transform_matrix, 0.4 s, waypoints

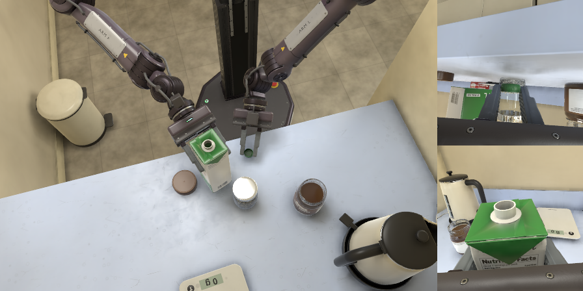R 609 -237 202, 91 33 -26, 34 -94 0, 66. L 546 -131 35, 82 -36 -45, 40 91 0, 26. Camera 939 -244 1001, -41 3 -91, 24 97 -7
right matrix: 0.242 0.337 0.910 0.609 0.087 -0.941 0.326 -0.237 0.966 0.000 -0.257 0.202; gripper: 0.066
left matrix: -0.407 0.405 0.819 0.546 0.181 0.914 -0.362 -0.131 -0.895 0.001 -0.445 0.035; gripper: 0.026

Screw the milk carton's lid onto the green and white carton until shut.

right matrix: 0.239 0.337 0.910 0.608 0.087 -0.941 0.326 -0.236 0.967 0.001 -0.255 0.204; gripper: 0.063
left matrix: -0.529 0.144 0.836 0.537 -0.354 0.858 -0.372 -0.127 -0.771 -0.493 -0.403 0.065; gripper: 0.020
